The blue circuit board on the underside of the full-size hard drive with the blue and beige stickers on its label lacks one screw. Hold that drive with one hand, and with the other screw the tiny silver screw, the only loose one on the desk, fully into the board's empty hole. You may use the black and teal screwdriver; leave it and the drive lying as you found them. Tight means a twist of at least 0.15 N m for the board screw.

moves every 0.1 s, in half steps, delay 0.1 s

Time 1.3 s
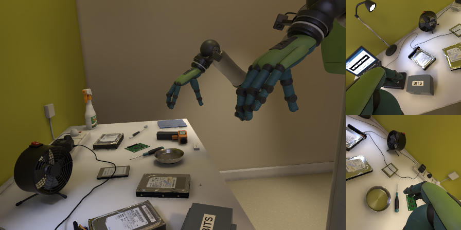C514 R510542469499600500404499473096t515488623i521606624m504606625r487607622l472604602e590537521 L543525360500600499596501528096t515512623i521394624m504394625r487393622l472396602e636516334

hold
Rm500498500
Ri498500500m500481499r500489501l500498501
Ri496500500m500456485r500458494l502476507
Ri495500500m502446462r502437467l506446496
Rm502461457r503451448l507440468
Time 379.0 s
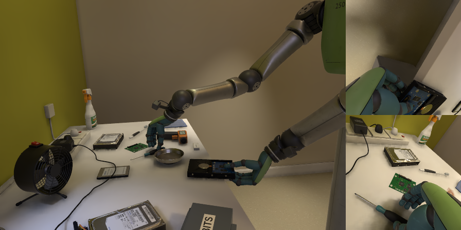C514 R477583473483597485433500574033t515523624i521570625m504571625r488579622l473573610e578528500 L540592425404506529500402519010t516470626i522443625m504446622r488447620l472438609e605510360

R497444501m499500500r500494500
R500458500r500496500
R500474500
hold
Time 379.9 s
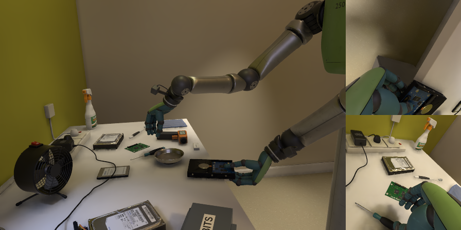C514 R477571473483597485433500574033t515523624i521570625m504571625r487571622l473573610e577527504 L540592425404506529500402519011t516470626i522443625m504446622r488447620l472438609e605510360

Lt501507498i499495500r500493501
Lt501511498i500495500m500494500r500492501
Lt499510499i501494500m499491503
Lt498502500i500496500m499494503
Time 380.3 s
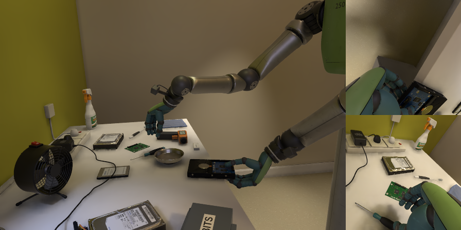C514 R477571473483597485433500574033t515523624i521570625m504571625r487571622l473573610e577527504 L540592425404506529500402519028t517480624i521436624m505438621r488436621l472430609e605510360

Lt498496501i500499501m499498503
Lt499493501m500500502
Lt500495500
hold
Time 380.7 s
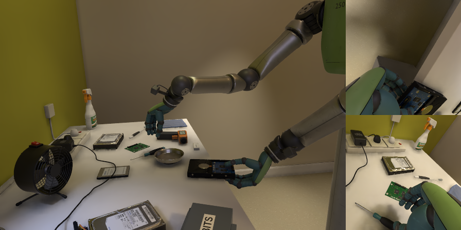C514 R477571473483597485433500574033t515523624i521570625m504571625r487571622l473573610e577527504 L540592425404506529500402519029t515477625i521434625m504434625r488433622l472430609e605510360

hold
L500500496500502500500t500499500
L499500491500506500500
L499500487500510500500
L498500484500514500500e511494474
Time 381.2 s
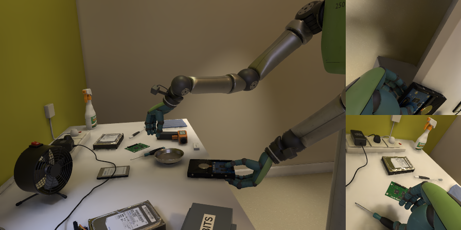C514 R477571473483597485433500574033t515523624i521570625m504571625r487571622l473573610e577527504 L540592424405506532500402519026t515475624i522434625m504433625r488433622l472430609e606509359

L499500487500512500500e515500476
L499500491e514504482
L499500497501502498500
hold
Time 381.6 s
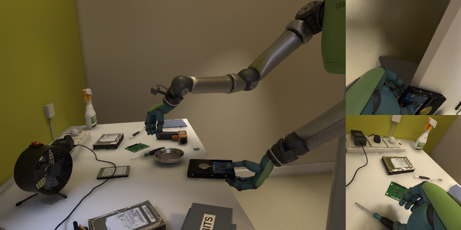C514 R477571473483597485433500574033t515523624i521570625m504571625r487571622l473573610e577527504 L540592421408506538501402519026t515475624i522434625m504433625r488433622l472430609e608509354

hold
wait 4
Lt501489500i500508499m500507499r499507500l500507500
Lt501486499i500511496m500511495
Lt501485498i500511496m500511495r500507500l500506500
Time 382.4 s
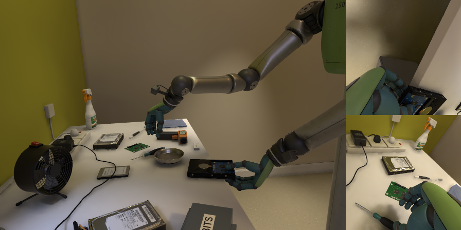C514 R477571473483597485433500574033t515523624i521570625m504571625r487571622l473573610e577527504 L540592421408506538501402518019t516472625i522439625m504438624r487437622l472434609e608509354

L501502498500500500500t501481496i499510496m500510495r501508499
L501504498t501478494i499510496m500508497r501507498
Lt500477494m501509496
Lt499477493m501509495
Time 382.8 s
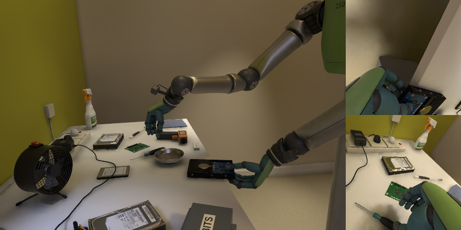C514 R477571473483597485433500574033t515523624i521570625m504571625r487571622l473573610e577527504 L540592421408506538501402518011t515470626i521443623m504446621r488446620l472438609e608509354

Lm501510494
hold
Lt500477493
Lm499510494
hold
Ri500501500
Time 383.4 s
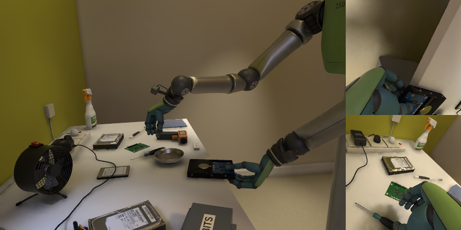C514 R477571473483597485433500574033t515523624i521570625m504571625r487571622l473573610e577527504 L540592421408506538501402518011t515470626i522443623m504446621r488447620l472438609e608509354

Rt500493501i500510500m500503500
Rt499474501i500528498m500518500r500511501l499504500 Lm502510494
Rt499457493i500545489m500538494r500526499l498516498
Rt501452482i500542485m500550485r500544490l496538487
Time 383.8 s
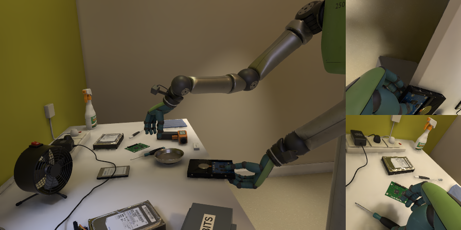C514 R477571473483597485433500574066t514506626i521591625m503583626r487578622l472576610e577527504 L540592421408506538501402518011t515470626i522443623m504446620r488447620l472438609e608509354

Rt500467482i500530485m501535487r500546482l496539481
Rt499484488i500515491r500531485l499530479
Rt500494494m500508494l501514487
Rr500504497l501507492
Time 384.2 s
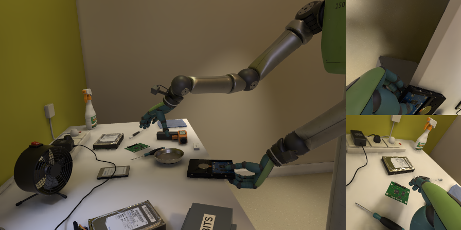C514 R477571473483597485433500574096t514465608i521629608m504626612r487628606l469620589e577527504 L540592421408506538501402518011t515470626i522443623m504446620r488447620l472438609e608509354

Rt501499499 Lm501514491
Rl500502498 Lm501514490
Lt501476493
Lm500514490
Lt501476493
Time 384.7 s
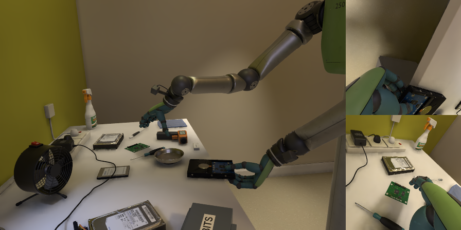C514 R477571473483597485433500574096t515463606i521630608m504630608r487631604l469625583e577527504 L540592421408506538501402518010t515470626i522443623m505447620r488447620l472438609e608509354

Lm500514490
hold
Lt503469490i499515493r501505497l500503500
Lt504462484i498516492m501514490
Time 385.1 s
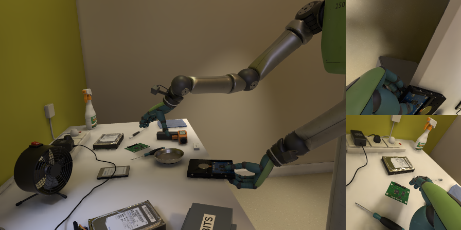C514 R477571473483597485433500574096t515463606i521630608m504630608r487631604l469625583e577527504 L540592421408506538501402518010t515470626i522444623m504447620r488447620l472438609e609509354

Lr501506496
Lr501508494
Lr501510493
Lr501512492
Li503514493r502514491
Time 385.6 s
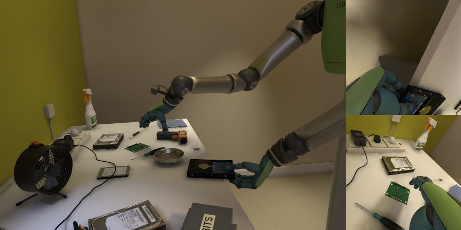C514 R477571473483597485433500574096t515463606i521630608m504630608r487631604l469625583e577527504 L540592421408506538502402519009t515470626i518445622m503447619r488449617l472441609e609509354

hold
hold
Lt503462484r502513492
hold
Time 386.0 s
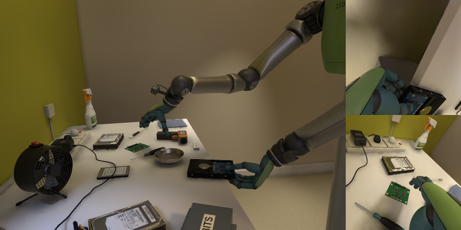C514 R477571473483597485433500574096t515463606i521630608m504630608r487631604l469625583e577527504 L540592421408506538502402519010t516471626i523445622m503448619r488451617l472441609e609509354

L500500500
Lr500513492
Rt500503502i500496503m500498502r500498503l501497503 L500498500t501461484
Rt500508507i500490508m500492507r500492507l502493508 L500488500
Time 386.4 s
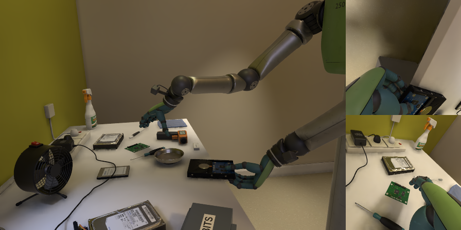C514 R477571473483597485433500574096t515463606i521630608m504630608r487631604l469625583e577527504 L540592421408506538502402519010t517471626i523445622m504448619r490451617l472441609e609509354

Rt500512509i500487510m500489509r500488510l502491510 L500476500503500499500
Rt500510508i500489508m500488509r500488509l502492508 L500458500513500495500i497514493
Rt500507505i500494504m500495504r500495504l501496504 L499446497525500491500t501462485m502512492r502512493
Rt500504503i500499500r500497502l500497503 L497450497540498488500t499463485m502511493
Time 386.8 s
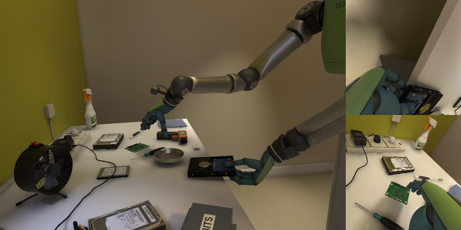C514 R477571473483597485433500574096t515474615i521617618m504619617r487619614l472616594e577527504 L540587421408506538500401515010t518471626i523444622m503448618r488453616l472441609e608506351

Ri500495502m500498500 L497464497549498486500r502508495
Rt500493496i500500501m500498502 L498474495555498484500t497464485r501506496
Rt500498498 L500478496554498486500r502504497
Rt500504502i500501500m500501500 L500480496552498485500t496464486r502501498
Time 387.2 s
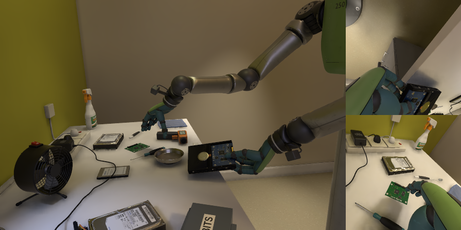C514 R477571473483597485433500574096t515477617i521613620m504616619r487616616l472613596e577527504 L540579420408504538488403481009t519470626i521443622m503449618r487455616l470441609e615503341

Rt500518507i500491503m500497500 L500480496552498485500r502500498
Rt501500500i500500499m500499500 L500482496552496485500t496465486r502500498
Rt500499499i500501499 L500486496554496486500t495465486r502501499l501500500
Rt500494497i500505498m500501500 L500486496554496486500t495466486
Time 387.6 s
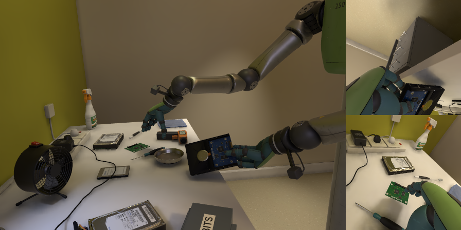C514 R477571473483597485433500574096t515485621i521610621m504614620r487616616l472613596e577527504 L540575419407501537477420444009t519469626i521443622m503448619r488451616l472441609e627511336

R501500498500498500500 L502488496552496485500r501503500
R503498497502494501500 L500488496552494485500t495466486r500505500
R509498493504490500500t500499500 L499490497552494485500r499506499
R516496487509480499500 L501492498552494485500t494466486r499507498
